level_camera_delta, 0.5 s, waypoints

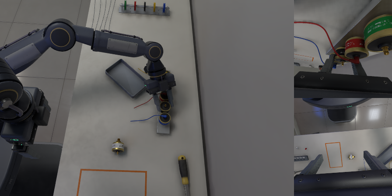R -224 557 192, 0 100 0, 2 0 100, 110. L 127 829 401, 29 71 -64, 92 0 40, 44. Camera 883, 6 88 46, 100 -7 0

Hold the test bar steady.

R500500500500500500500 L478499484500522500490
